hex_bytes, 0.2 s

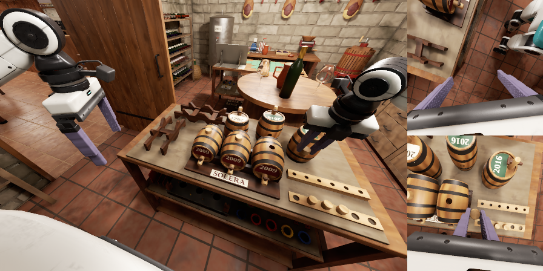R 346 340 310, 9 97 24, 94 0 -35, 27. L -280 283 284, 0 100 0, 18 0 -98, 128. Base. Head 20 42. Camera 555, 0 67 74, 100 0 0

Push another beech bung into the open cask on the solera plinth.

8C057C80D800800800FF0800800800800800800000800800800800800
